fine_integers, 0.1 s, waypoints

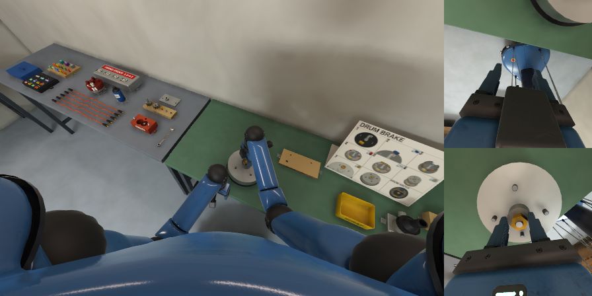R 509 -99 986, 0 1 -100, -91 -41 0, 42. L 343 35 955, 0 0 -100, -36 -93 0, 68. Base. Camera 99 4 1747, 53 3 -85, 6 -100 0
50883,-9859,98592,-26353,16992,44,4229,34319,3456,95517,30872,-5745,-71,6781,0,0,0

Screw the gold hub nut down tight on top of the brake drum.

50847,-9866,98588,-30147,8765,62,229,34315,3448,95518,30873,-5745,-71,6781,15,-92,2
